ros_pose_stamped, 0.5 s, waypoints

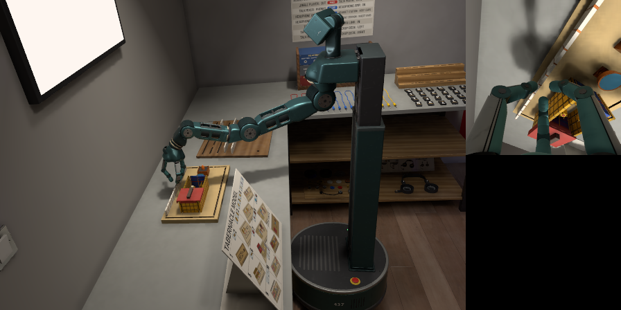R 718 240 84, 5 18 -98, -100 -6 -6, 24, tips 0 -20 152, 18 10 152, -17 10 152. Base. Camera 107 1624 992, 21 -85 -48, -98 -17 -11
pose: {position: {x: 0.7177, y: 0.2395, z: 0.0840}, orientation: {x: -0.727, y: 0.681, z: 0.044, w: 0.082}}
gripper: {position: 0.0239}
thumb: {thumb_x: 0.0000, thumb_y: -0.0201, thumb_z: 0.1522}
index: {index_x: 0.0177, index_y: 0.0102, index_z: 0.1525}
middle: {middle_x: -0.0175, middle_y: 0.0101, middle_z: 0.1521}
base: {forward: 0.0000, left: 0.0000, turn_left: 0.000}

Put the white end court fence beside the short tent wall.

pose: {position: {x: 0.7177, y: 0.2398, z: 0.1921}, orientation: {x: -0.727, y: 0.681, z: 0.045, w: 0.081}}
gripper: {position: 0.0243}
thumb: {thumb_x: 0.0000, thumb_y: -0.0206, thumb_z: 0.1521}
index: {index_x: 0.0174, index_y: 0.0100, index_z: 0.1518}
middle: {middle_x: -0.0180, middle_y: 0.0106, middle_z: 0.1521}
